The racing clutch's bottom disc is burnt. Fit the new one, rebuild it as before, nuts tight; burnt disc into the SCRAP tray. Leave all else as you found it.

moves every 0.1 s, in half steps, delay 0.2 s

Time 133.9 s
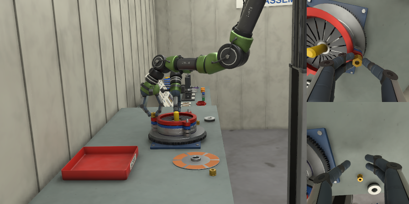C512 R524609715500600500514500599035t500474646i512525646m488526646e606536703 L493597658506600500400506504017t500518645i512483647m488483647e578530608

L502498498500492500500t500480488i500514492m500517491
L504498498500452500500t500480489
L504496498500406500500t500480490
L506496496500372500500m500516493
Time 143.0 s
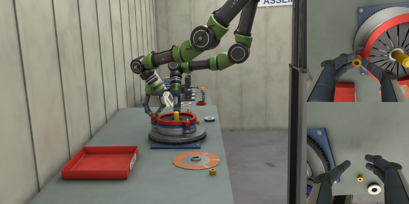C512 R524609715500600500514500599035t500474646i512525646m488526646e606536703 L494597658491600501598509482010t500514643i512488645m488486646e553512619

L500490500504344498500
L500488498504344498500
L500488498504344500500
L500486498504352500500
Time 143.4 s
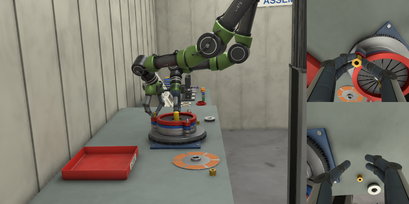C512 R524609715500600500514500599035t500474646i512525646m488526646e606536703 L494597659493600494578509561010t500514643i512488645m488486646e559520612

L502482498504392500500
L504478498504436502500
L504472498i500522489
L506476496t500476487i500519491m500521490
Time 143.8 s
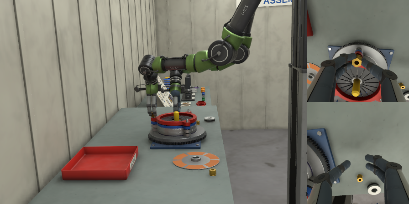C512 R524610715500600500514500599035t500474646i512525646m488526646e606536703 L493596659499600492519508598010t500514643i512488645m488486646e569527607

L502474498t500480490i500515493m500518492
L500472500
hold
hold
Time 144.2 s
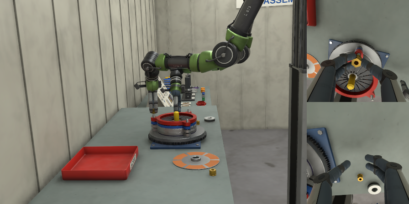C512 R524609715500600500514500599035t500474646i512525646m488526646e606536703 L494592658499600493500507600010t500513643i512487645m488486646e571528605

hold
L504496498
hold
hold
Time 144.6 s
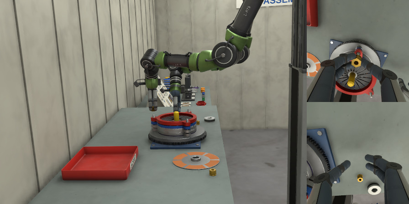C512 R524609715500600500514500599035t500474646i512525646m488526646e606536703 L494590659499600493500507600010t500513643i512487645m488485646e571528605

hold
hold
hold
L502500498
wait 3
L503480484
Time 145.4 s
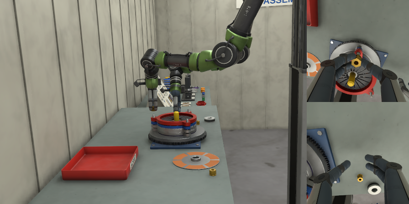C512 R524609715500600500514500599035t500474646i512525646m488526646e606536703 L494590659499600493500507600010t500513643i512487645m488485646e571528605

L505464463
L510466427498500500500
L516478392
L518490368
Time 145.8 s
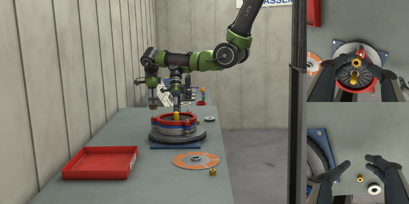C512 R524609715500600500514500599035t500474646i512525646m488526646e606536703 L494587656499600493500507600010t500513643i512487645m488485646e572529604

L519496358t500479489i500517492m500520491
L519498354498500498500t500476487i500519491m500523490
L519500354t500473484i500522489m500525487
L519502354496500498500t500471483i500523489m500526487
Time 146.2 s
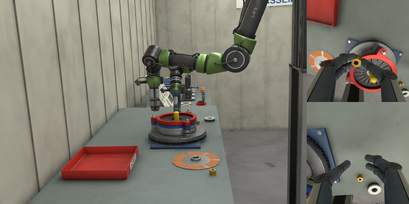C512 R524609715500600500514500599035t500474646i512525646m488526646e606536703 L496585638499600493500507600010t500513643i512487645m488485646e578532597

L519510360t500472483i500523488
L518532374496500500500
L516556394
L512580425t500474486i500521490m500525488
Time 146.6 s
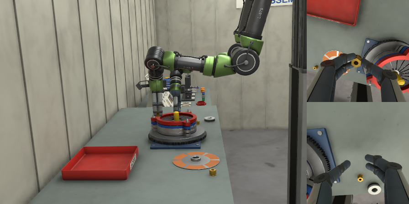C512 R524609715500600500514500599035t500474646i512525646m488526646e606536703 L499586613500600492500508600010t500513643i512487645m488485646e584535590

L508596453496500500500t500479490i500517493m500521491
L504606478m500520491
L503608492t500476487i500519491m500523489
L502606498t500473484i500522489m500525487
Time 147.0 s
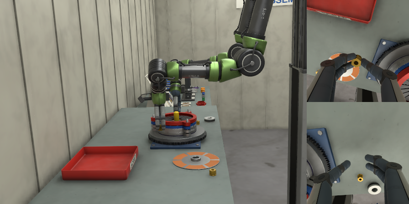C512 R524609715500600500514500599035t500474646i512525646m488526646e606536703 L501599601500600490500510600010t500513643i512487645m488485646e587535587

L502600500498500500500t500472483i500523488m500526486
L502582500
L502564500
L502546500498500502500
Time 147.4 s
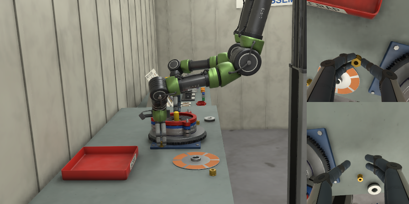C512 R524609715500600500514500599035t500474646i512525646m488526646e606536703 L500616600500599489500511599010t500513643i512487645m488486646e584535587

L502532500
L504520500t500474486i500521490m500525488
Lt500479490i500517493m500520491
L502502500t500481491i500515493m500519491
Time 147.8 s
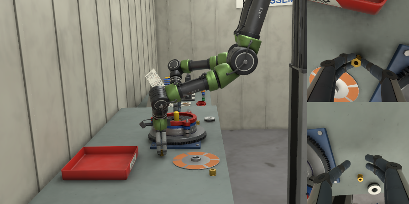C512 R524609715500600500514500599035t500474646i512525646m488526646e606536703 L500624600500599488500512599010t500513643i512487645m488486646e581534587

hold
Lm500519492
hold
Lt500485493i500512495m500514494
Lt500495498i500504498m500505498
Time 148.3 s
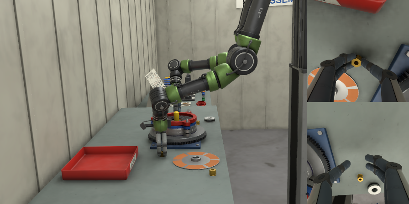C512 R524609715500600500514500599035t500474646i512525646m488526646e606536703 L500625600500599488500512599010t500513643i512487645m488485646e581534587

Lt500501500i500499500m500499500
Lt500502500i500498500m500498500
Lt500503500i500497500m500497500
Lt500504500i500496500m500496500
Lt500509501i500491501m500492500
Li500491501
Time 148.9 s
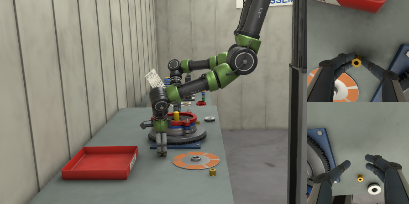C512 R524609715500600500514500599035t500474646i512525646m488526646e606536703 L500625600500599488500512599017t500517644i512484645m488482646e581534587

Lt500508502m500496500
Lt500507502i500497501
L502498500
L502484500t500506502
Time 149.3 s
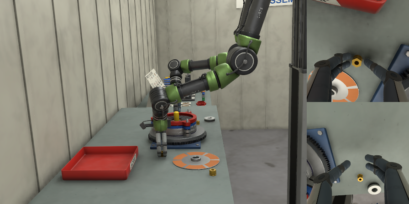C512 R524609715500600500514500599035t500474646i512525646m488526646e606536703 L500624600500599488500512599031t500523644i512476646m488475646e581534587

L502466502t500506502
L502442500t500502501
L504428500t500498500
L502426500t500497499
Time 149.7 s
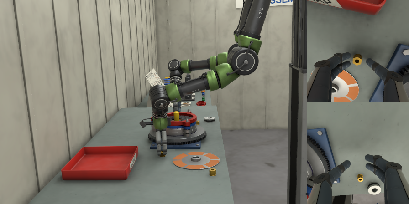C512 R524609715500600500514500599035t500474646i512525646m488526646e606536703 L500621600500599488500512599037t500529646i512475647m488475646e582534587

L504434500
L502456500
hold
hold
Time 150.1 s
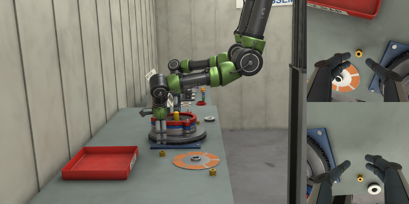C512 R524609715500600500514500599035t500474646i512525646m488526646e606536703 L501610600499599488500512599035t500527646i512475647m488475646e585535587

hold
hold
hold
Lt500502501i500498501m500497501
L502498500t500514503i500486503m500486503
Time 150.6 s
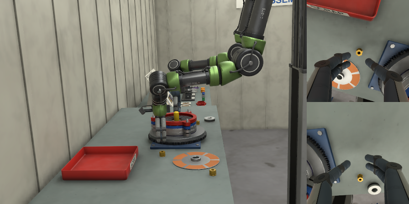C512 R524609715500600500514500599035t500474646i512525646m488526646e606536703 L501609600500599488500512599035t500526646i512475647m488475646e586535587

Lt500531504i500472503m500469504
Lt500541500i500458500m500463501
Lt500532498i500467498m500465497
Lt500521496i500477496m500478496
hold
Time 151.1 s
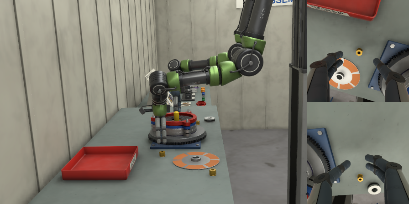C512 R524609715500600500514500599035t500474646i512525646m488526646e606536703 L501609600500599488500512599089t500554650i512449651m488448651e586535587

hold
Lm500498499
Rt500498501i500503501m500502501
Rt500486504i500514504m500514504
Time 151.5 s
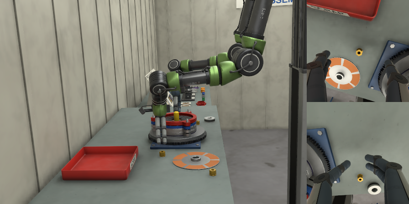C512 R524609715500600500514500599035t500474646i512525646m488526646e606536703 L501609600500599488500512599126t500575646i512426647m488427647e586535587

Rt500472504i500527504m500530504
Rt500458500i500540501m500541500
Rt500467497i500536497m500532497
Rt500478496m500521496
Rt500490497m500510497
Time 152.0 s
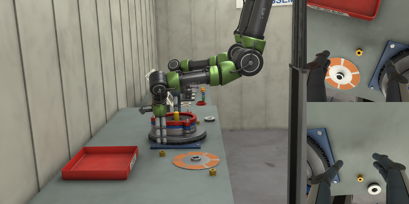C512 R524609715500600500514500599087t500447650i512550651m488553651e606536703 L501609600500599488500512599126t500575646i512426647m488426646e586535587

hold
hold
R502472500t500508500i500493500m500492500 L502472498502502500500t500492499i500508499m500509500
R502442498t500512500i500489500m500488500 L504442500504504500500t500488499i500512499m500512500
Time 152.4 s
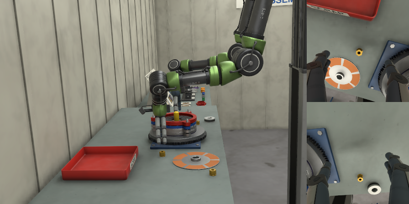C512 R524609715500600500514500599126t500425646i512573647m488573647e606536703 L501609600500599488500512599126t500575646i512426647m488426646e586535587

R503406492498502500500i500490499m500489499 L508408505508506499500i500511500m500512500
R506384479496500500500t500509499i500491499m500490499 L515386515510508499500t500489500i500511500m500511500
R509374461496500500500t500510499i500490499m500489499 L526376530512510499500t500488500i500512500m500511500
R511374441496500500500t500511500i500489500m500488500 L538374543512510499500t500488500i500511500m500511500
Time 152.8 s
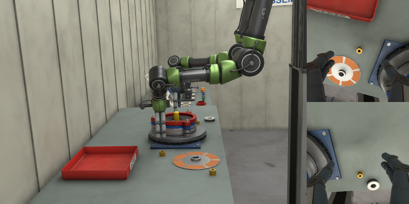C512 R524602715500600500514500599110t500436646i512563647m488562647e608536702 L501602600499600490501510599110t500564645i512437647m488437647e587535587

R516382421496500500500t500511500i500488500m500487500 L551382560512510499500t500489500i500511500m500511500
R519392404t500512498i500488497m500487494 L560392572512510497500t500488496i500512495m500511496
R520398396496500500500t500511495i500488493m500487490 L564400579512510497500t500488492i500512492m500511492
R520400392t500512488i500487486m500487485 L567402583512510497500t500487486i500513485m500513486
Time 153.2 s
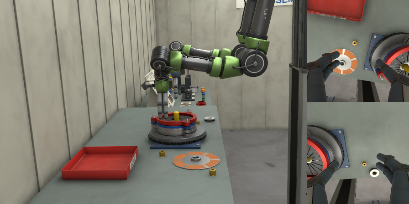C512 R525583707499600498514502599085t500448646i512551647m488549646e611537700 L505582607499600497507503600084t500551645i512450647m488450647e591536587

R519404390494500500500t500513486i500488487m500489490 L569404583512510497500t500488487i500512488m500512487
R520408392t500511489i500489491m500491494 L567406583t500489491i500511492m500511491
R519418404t500509494i500496496m500497498 L560418574506506500500t500497499i500501500m500501500
R516430421t500503498i500497499m500497499 L551432560t500488494i500509496m500509496
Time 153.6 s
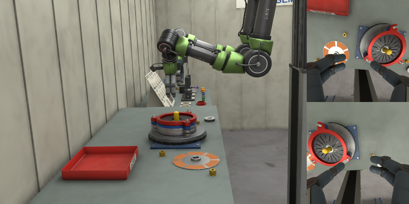C512 R528566690499600497514504599052t500464635i512533634m488531632e613537697 L515566620500600503512497599050t500535633i512468633m488467634e595537589

R510454449i500499500m500499500 L533456540t500496498i500503498m500503498
Rt500503498i500497499m500497499 Lt500489495i500509496m500509496
R503490490t500502500i500498500m500499500 L509490507t500503502i500498501m500499501
Rt500504499i500498499m500497499
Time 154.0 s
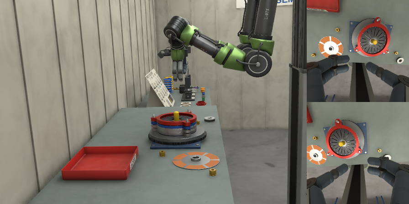C512 R530555676498600495514505599040t500471630i512528631m488527631e612537696 L524555630500600505515495599032t500524627i512476629m488475629e596537590

Rt500499500i500500501m500500501
Rt500500501
Rt500499501
hold
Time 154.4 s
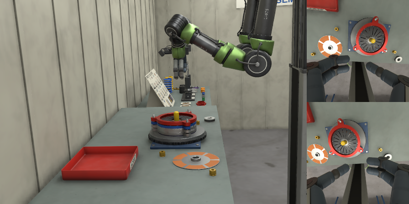C512 R530554675499600495514505599036t500473629i512526630m488525630e611537696 L524554631500600505515495599035t500526629i512474630m488475630e596537590

Ri500499500
R502500502
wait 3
B501500500
B507500501
B516500502
